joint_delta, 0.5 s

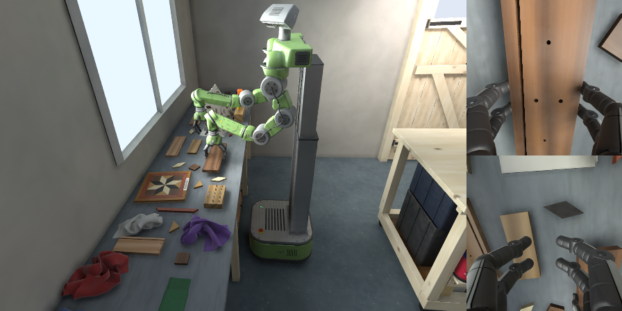R joints -12 0 69 37 49 -133 -112, 544 -98 925, 0 0 -100, -99 11 0, 34, tips 19 -25 147, 18 25 146, -18 25 146, -18 -25 147. L joints -15 -23 56 76 53 -139 -113, 426 108 860, 0 0 -100, 100 -2 0, 88, tips 19 53 147, 18 -51 147, -18 -51 147, -18 53 146. Torso joints 741. Base. Camera 114 1541 1729, 12 -85 -51, -99 -11 -5

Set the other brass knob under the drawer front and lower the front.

R500500500500500500500501t500500501i500500500m500499500r500500499 L501501497500498502497507t500504500i500497500m500497500r500503500 B500500500
